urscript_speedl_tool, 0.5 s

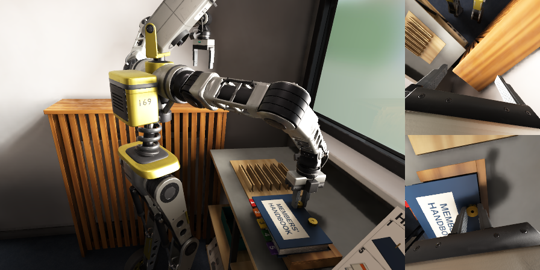R 346 503 621, 0 100 0, 98 0 21, 23. L 5 123 1195, 0 100 0, -64 0 76, 110. Base. Camera 590, 1 39 92, 100 -4 0

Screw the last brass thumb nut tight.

speedl(in_tool([0.001, -0.001, 0.000, 0.01, -0.01, 1.33]), a=5) # right
rq_move(150) # right
speedl(in_tool([0.000, 0.000, 0.000, 0.00, 0.00, 0.00]), a=5) # left
rq_move(0) # left
set_base([0.000, 0.000, 0.000])
